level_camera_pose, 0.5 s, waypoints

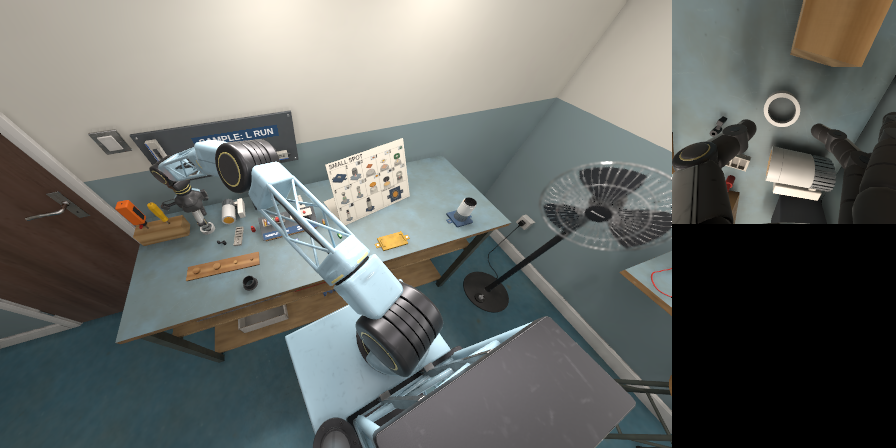R -597 791 645, 0 100 1, -49 0 87, 75, tips 0 -50 176, 30 124 157, 0 48 178, -30 123 159. Base. Camera 858, 0 79 62, 100 0 0
R351698411500600501451500587075t500500500i500500500m500500500r500500500 B500500500

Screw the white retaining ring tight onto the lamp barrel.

R349708409500600501450500587076r500502498
